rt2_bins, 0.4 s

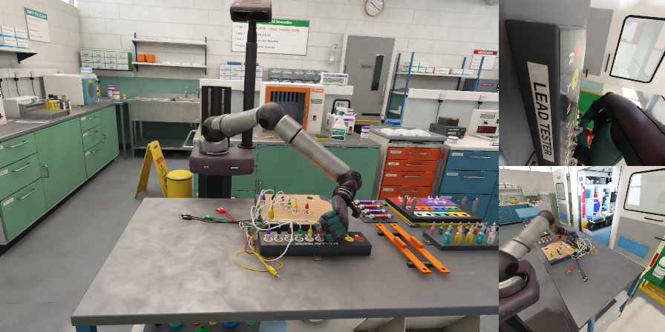R 615 326 53, 18 -83 -53, 98 19 4, 0, tips 15 36 106, 18 56 109, 7 45 63, -10 43 56, -22 42 51. Base. Camera 1384 43 506, -95 9 -30, 7 100 5

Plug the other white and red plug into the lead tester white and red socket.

0 129 128 134 128 128 128 253 127 117 135 126 137 136 128 128 128 128 129 127 128 128 128 128 128 128
